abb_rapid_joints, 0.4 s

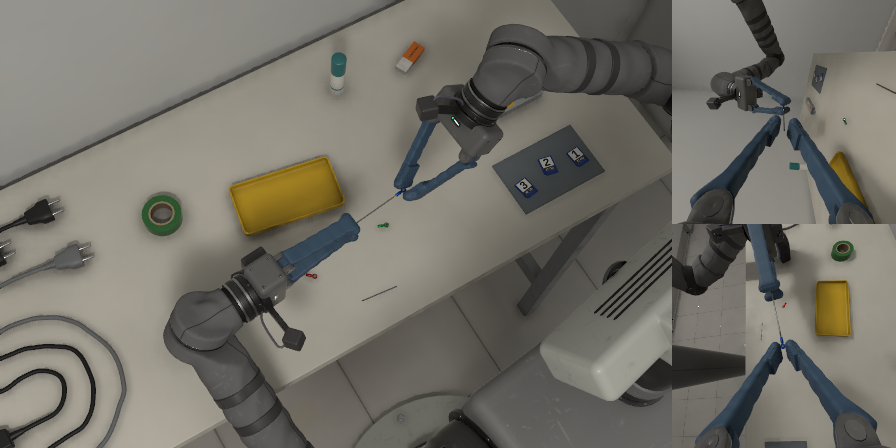R joints 53 43 -48 126 -123 99 -44, 411 -55 150, 0 59 -81, 100 -6 -4, 6. L joints 6 8 5 114 -117 112 171, 410 60 150, 0 -100 -1, 5 1 -100, 11. Camera 38 414 1388, 29 -26 -92, -59 -80 4
T_ROB_R: MoveAbsJ [52.7,42.8,-47.7,126.2,-123.3,99.3,-44.5], vmax, fine, tool0;
T_ROB_R: g_MoveTo 6.4;
T_ROB_L: MoveAbsJ [5.8,8.1,5.3,114.3,-117.3,111.8,171.4], vmax, fine, tool0;
T_ROB_L: g_MoveTo 11.5;

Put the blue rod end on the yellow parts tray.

T_ROB_R: g_MoveTo 0.0;
T_ROB_L: MoveAbsJ [5.7,9.3,4.4,114.3,-115.5,109.7,160.1], vmax, fine, tool0;
T_ROB_L: g_MoveTo 0.0;
